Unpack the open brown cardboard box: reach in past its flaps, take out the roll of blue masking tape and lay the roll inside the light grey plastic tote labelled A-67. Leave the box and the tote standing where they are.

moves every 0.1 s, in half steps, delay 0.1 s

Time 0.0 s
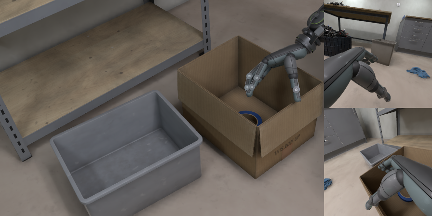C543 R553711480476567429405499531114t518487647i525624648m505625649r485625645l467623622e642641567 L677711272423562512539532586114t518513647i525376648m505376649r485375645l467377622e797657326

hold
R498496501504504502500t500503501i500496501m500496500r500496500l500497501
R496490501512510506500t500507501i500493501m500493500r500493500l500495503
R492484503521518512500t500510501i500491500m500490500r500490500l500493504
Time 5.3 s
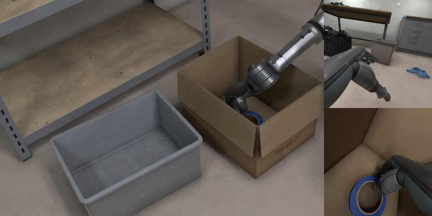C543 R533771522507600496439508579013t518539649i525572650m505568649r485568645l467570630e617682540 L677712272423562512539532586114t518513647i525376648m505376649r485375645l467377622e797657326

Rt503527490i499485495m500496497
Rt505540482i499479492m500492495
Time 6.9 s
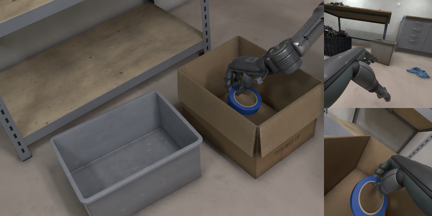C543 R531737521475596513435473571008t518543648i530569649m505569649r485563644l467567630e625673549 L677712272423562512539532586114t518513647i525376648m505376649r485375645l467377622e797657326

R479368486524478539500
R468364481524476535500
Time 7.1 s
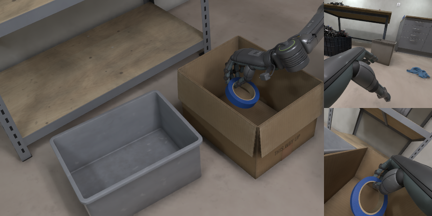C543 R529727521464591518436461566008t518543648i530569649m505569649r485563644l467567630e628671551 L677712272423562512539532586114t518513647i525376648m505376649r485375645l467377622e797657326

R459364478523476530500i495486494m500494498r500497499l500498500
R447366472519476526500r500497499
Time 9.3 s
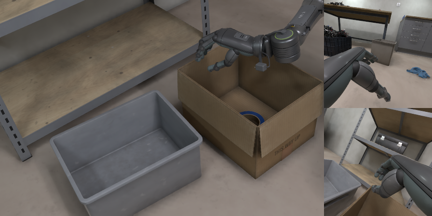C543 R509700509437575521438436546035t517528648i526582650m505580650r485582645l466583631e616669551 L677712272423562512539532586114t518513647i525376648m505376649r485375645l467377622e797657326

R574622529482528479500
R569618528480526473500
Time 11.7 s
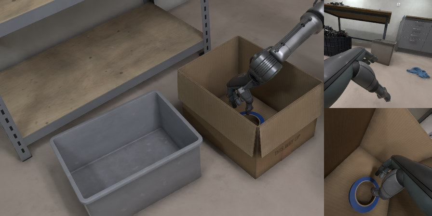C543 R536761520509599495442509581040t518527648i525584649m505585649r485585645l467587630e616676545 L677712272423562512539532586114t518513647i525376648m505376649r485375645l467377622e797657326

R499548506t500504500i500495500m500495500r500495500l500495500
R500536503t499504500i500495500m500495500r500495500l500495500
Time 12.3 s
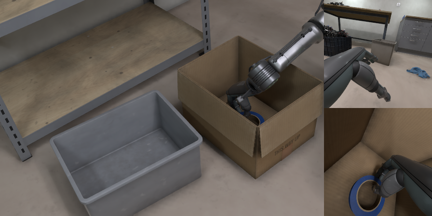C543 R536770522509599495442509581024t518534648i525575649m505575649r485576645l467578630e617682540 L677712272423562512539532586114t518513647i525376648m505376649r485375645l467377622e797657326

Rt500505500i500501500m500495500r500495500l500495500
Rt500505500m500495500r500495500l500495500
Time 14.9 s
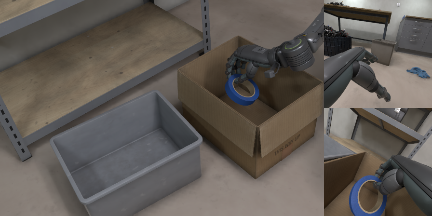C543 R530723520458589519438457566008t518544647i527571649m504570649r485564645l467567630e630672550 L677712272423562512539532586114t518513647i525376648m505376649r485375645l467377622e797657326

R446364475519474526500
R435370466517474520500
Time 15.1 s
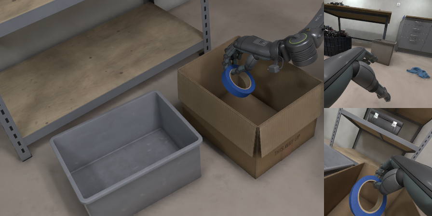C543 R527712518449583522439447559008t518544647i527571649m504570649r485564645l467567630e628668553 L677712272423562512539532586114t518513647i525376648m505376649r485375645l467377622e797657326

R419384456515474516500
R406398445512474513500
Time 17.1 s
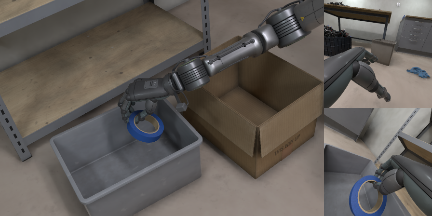C543 R447723478461592505408461509008t518544647i527571649m504570649r485564645l467567630e568678514 L677712272423563512539532586114t518513647i525376648m505376649r485375645l467377622e797657326

R464598492497494452500
R472592496496494458500
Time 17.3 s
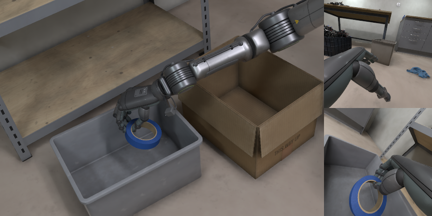C543 R444732477475597504404474508008t518544647i527571649m504570649r485564645l467567630e561676507 L677712272423563512539532586114t518513647i525376648m505376649r485375645l467377622e797657326

R482586496495494466500
R488580497495496474500
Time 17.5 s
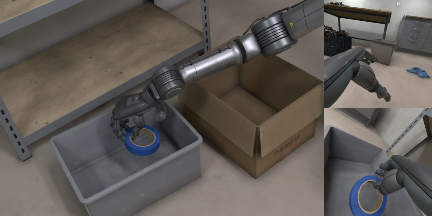C543 R442739477487599502401486506008t518544647i527571649m504570649r485564645l467567630e555674500 L677712272423563512539532586114t518513647i525376648m505376649r485375645l467377622e797657326

R493574498496498481500
R497562500
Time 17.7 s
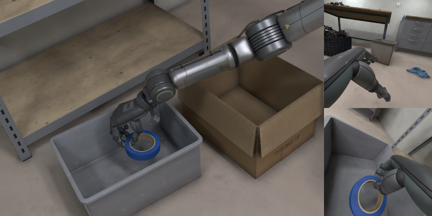C543 R441746476495600501400495505008t518544647i527571649m504570649r485564645l467567630e550672493 L677712272423563512539532586114t518513647i525376648m505376649r485375645l467377622e797657326

R498544501i496476490m502485493
R501526502
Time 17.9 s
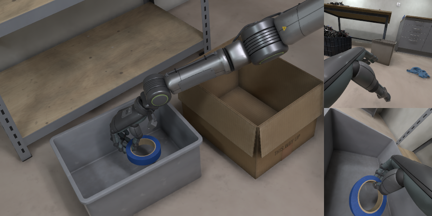C543 R440752476499600499400499504008t518544647i527571649m504570649r485564645l467567630e546670487 L677712272423563512539532586114t518513647i525376648m505376649r485375645l467377622e797657326

hold
hold
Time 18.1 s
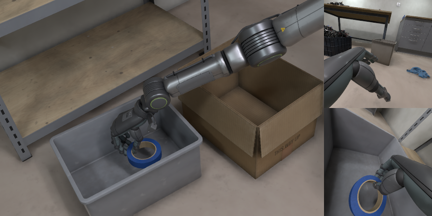C543 R440755476500600499400500504008t518544647i525571649m505570649r485564645l467567630e545669484 L677712272423563512539532586114t518513647i525376648m505376649r485375645l467377622e797657326

hold
hold
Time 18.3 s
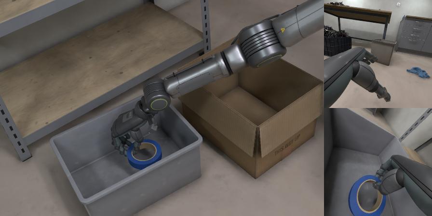C543 R440756476500600500400500505008t519544647i524571649m505569649r485564645l467567630e545669484 L677712272423563512539532586114t518513647i525376648m505376649r485375645l467377622e797657326

hold
hold
R500494500
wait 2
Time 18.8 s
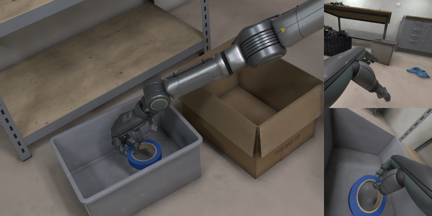C543 R440756476500600500400500505008t519544647i524571649m505569649r485564645l467567630e545669484 L677712272423563512539532586114t518513647i525376648m505376649r485375645l467377622e797657326

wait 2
R500500500 L500502500
R500514500t503534485e499516498 L500516500e500518500
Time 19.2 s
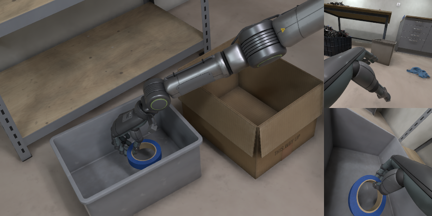C543 R440755476500600500400500505008t519544647i524571649m505569649r485564645l467567630e545669484 L677712272423563512539532586114t518513647i525376648m505376649r485375645l467377622e797657326

R500532500e499534498 L500534500e500536500
R500552500e498550494 L500554500e498556504
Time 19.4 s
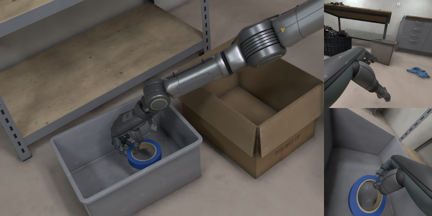C543 R440756476500600500400500505008t519544647i524571649m505569649r485564645l467567630e544669484 L677712272423563512539532586114t518513647i525376648m505376649r485375645l467377622e797658327

R500564500e493554488 L500568500e496568508
R500564500e493554488 L500568500e496570508
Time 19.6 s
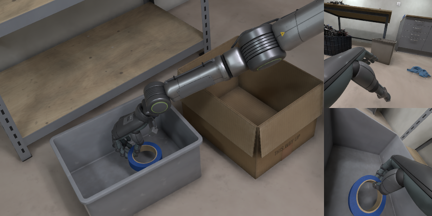C543 R440760476500600500400500505008t519544647i524571649m505569649r485564645l467567630e544673484 L677716272423563512539532586114t518513647i525376648m505376649r485375645l467377622e797661326

R500560500e496554491 L500566500e498566507
R500548500e502558503 L500554500e500554497
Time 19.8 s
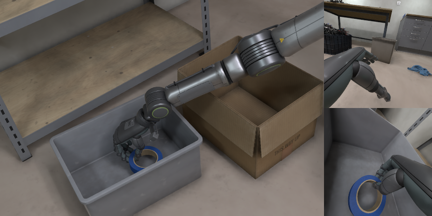C543 R440765476500600500400500505008t519544647i524571649m505569649r485564645l467567630e544677483 L677721272423563512539532586114t518513647i525376648m505376649r485375645l467377622e796667327

R500532500e507554512 L501534502e506536491
Rt502534484 L503516500
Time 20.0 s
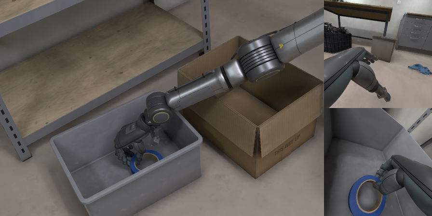C543 R440770476500600500400500505008t519544647i524571649m505569649r485564645l467567630e544681482 L677726272423563512540532586114t518513647i525376648m505376649r485375645l467377622e796672327

hold
hold
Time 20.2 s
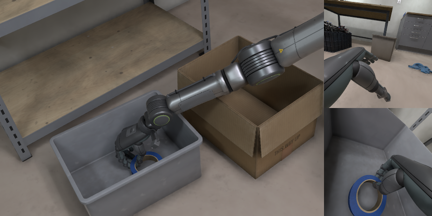C543 R440772476500600500400500505008t519544647i524571649m505569649r485564645l467567630e544685484 L677729272423562512539532586114t518513647i525376648m505376649r485375645l467377622e796675327

hold
L500498500
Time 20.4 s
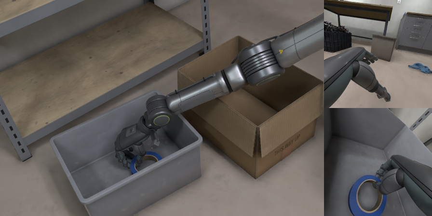C543 R440772476500600500400500505008t519544647i524571649m505569649r485564645l467567630e544686484 L677729272423562512539532586114t518513647i525376648m505376649r485375645l467377622e797674326

hold
Rt501530487i500478491m500487494
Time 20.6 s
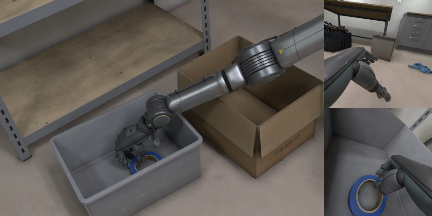C543 R440772476500600500400500505008t519544647i524571649m505569649r485564645l467567630e544686484 L677729272423563512539532586114t518513647i525376648m505376649r485375645l467377622e797674326

Rt500514495i500490496m500494497
R502498499t500499500i499500500m501500500
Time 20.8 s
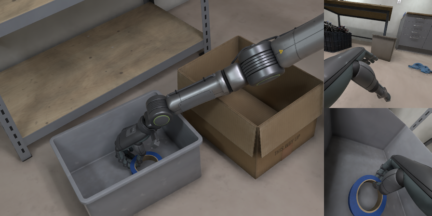C543 R440772476500600500400500505008t519544647i525571649m505569649r485564645l467567630e544686484 L677728272423563512539532586114t518513647i525376648m505376649r485375645l467377622e797674326

Ri499501500m501501500r500501500l500501500
R500496500i499501500
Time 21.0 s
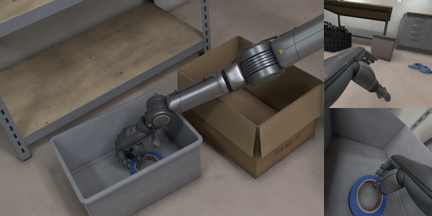C543 R440772476500600500400500505010t519543647i525572649m505570649r485564645l467567630e545686484 L677728272423563512539532586114t518513647i525376648m505376649r485375645l467377622e797674326

R500494500t500500499m500501500r500502500l500502500
R500492500t500499500i500502500m500502500r500503500l500503500
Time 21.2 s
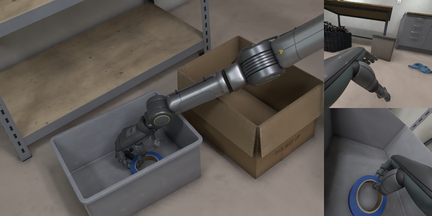C543 R440772476500600500400500505012t519541648i525573649m505571649r485565645l467568630e545686484 L677729272423563512539532586114t518513647i525376648m505376649r485375645l467377622e797674326

R500482500501500502500t500494500i500505500m500506500r500507500l500507500
R502472499501500504500t499490500i500508499m500508499r500513500l499512500
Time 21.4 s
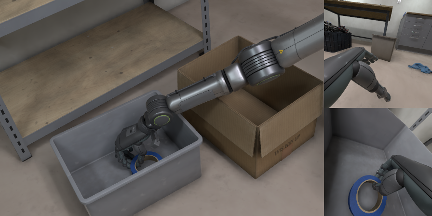C543 R440771476500600500400500505014t519541647i524574649m505572649r485566645l467569630e545686485 L677729272423563512539532586114t518513647i525376648m505376649r485375645l467377622e797674326

R502452499502498509500t499489501i500510500m500510500r500514500l499514500
R504434499504498515500t499489500i501511500m500510500r500515500l500512500
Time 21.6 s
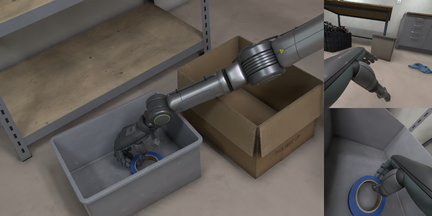C543 R440770476499600500400499505023t519536648i524578649m505576649r485573645l466576630e546687486 L677729272423563512539532586114t518513647i525376648m505376649r485375645l467377622e797674326

R509416498504496522500t500489500i501511500m499510500r500513500l501512500
R513402498504496532500t500489500i500510500m499511500r500512500l501511500
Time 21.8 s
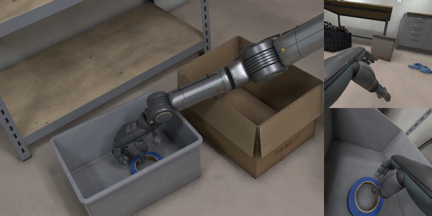C543 R440766476496600501400496504037t518529648i524585649m505583649r485582645l466585630e549688491 L677728272423562512539532586114t518513647i525376648m505376649r485375645l467377622e797674326

R519396498503494538500t500489500i500510500m500511500r500511500l501509500
R523394498502494543500t500490500i500509500m500510500r500510500l501507500
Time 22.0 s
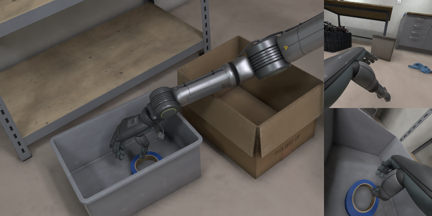C543 R441759476489599502401489503051t518522648i525592649m505590649r485591645l467592630e553690497 L677728272423562512539532586114t518513647i525376648m505376649r485375645l467377622e797674326

R527396500503494548500r500506500l501505500
R533396500502494549500i500501500l500505500
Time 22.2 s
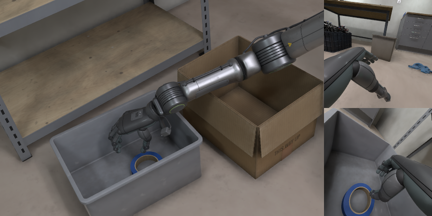C543 R442750476478598503402478501064t518515648i525598649m505597649r485597645l467598630e558692505 L677728272423562512539532586114t518513647i525376648m505376649r485375645l467377622e797674326

R543394500502494549500
R550388500500496550500
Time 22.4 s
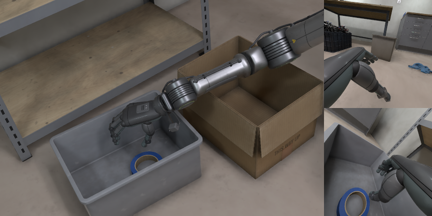C543 R443742476466594504406465500070t518512648i525600649m505599649r485600645l468601630e564693511 L677728272423562512539532586114t518513647i525376648m505376649r485375645l467377622e797674326

R559384498500498547500
R564386495498502541500
